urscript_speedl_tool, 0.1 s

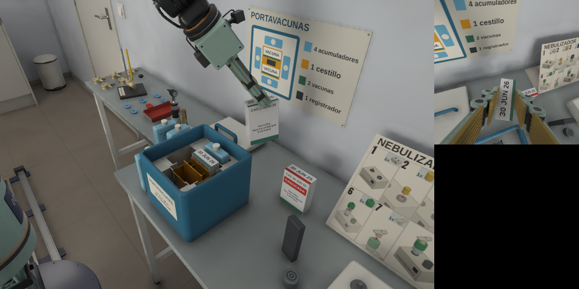R 109 356 705, 58 80 15, 25 1 -97, 36. Camera 712, -1 59 80, 100 2 0

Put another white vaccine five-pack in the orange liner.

speedl(in_tool([-0.031, 0.014, -0.123, -0.34, 0.06, 0.61]), a=5)
rq_move(206)
